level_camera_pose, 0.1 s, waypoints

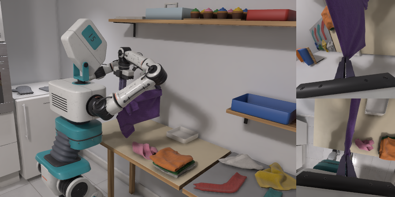R -141 401 1419, -7 100 7, 71 10 -70, 3. L 87 404 1665, 56 74 -37, -46 64 61, 4. Base. Camera 1514, 1 28 96, 100 -4 0
R465600605493600507571510430003 L522601666556574463454564561004 B500500500

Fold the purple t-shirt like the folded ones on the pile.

R469601600494600506571508430000 L526602662555576465453563562000
